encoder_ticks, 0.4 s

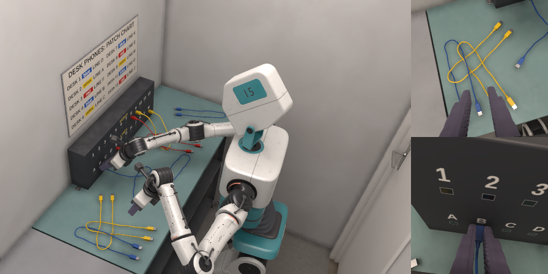R joints 75 -14 -66 52 25 -83 62, 669 88 68, 65 -4 -76, -7 -100 0, 13. L joints 110 84 -76 124 99 -96 30, 399 348 206, 40 -8 -91, -21 -98 -1, 28. Torso joints 304. Camera -20 1265 1472, 16 -73 -66, -94 -31 12
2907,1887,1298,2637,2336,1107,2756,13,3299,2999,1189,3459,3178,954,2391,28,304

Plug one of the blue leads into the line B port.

2905,1900,1281,2663,2338,1107,2774,29,3297,3001,1187,3461,3176,956,2391,28,306
